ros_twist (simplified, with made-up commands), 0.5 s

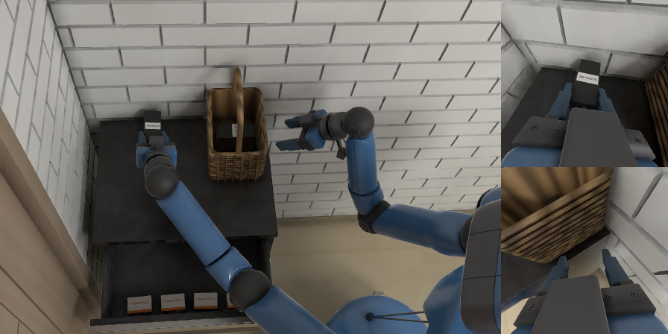R 617 -210 802, 69 25 -68, 35 -94 0, 65. L 873 34 793, 71 -51 -49, -64 -75 -15, 47. Camera 222 530 2045, 28 -42 -87, -76 -65 7

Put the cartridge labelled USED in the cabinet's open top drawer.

right_twist: {linear: {x: 0.001, y: -0.002, z: 0.027}, angular: {x: 0.00, y: 0.00, z: 0.00}}
right_gripper: {position: 0.065}
left_twist: {linear: {x: 0.001, y: -0.003, z: 0.028}, angular: {x: 0.00, y: 0.00, z: 0.00}}
left_gripper: {position: 0.034}
